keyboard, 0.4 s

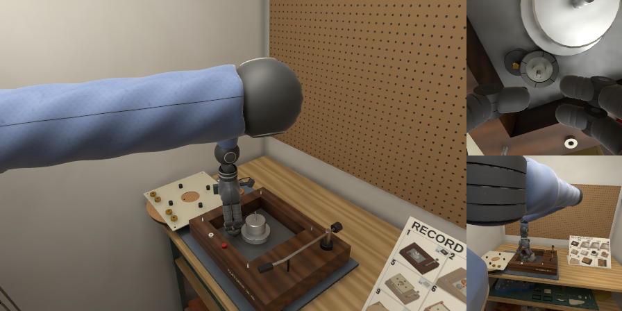R -43 693 838, -1 100 0, 18 0 -98, 25, tips 0 -25 159, 15 24 160, -15 22 160. Base. Camera 796, -2 47 88, 100 5 0

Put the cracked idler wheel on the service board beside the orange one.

> d2 f21 w7 x1
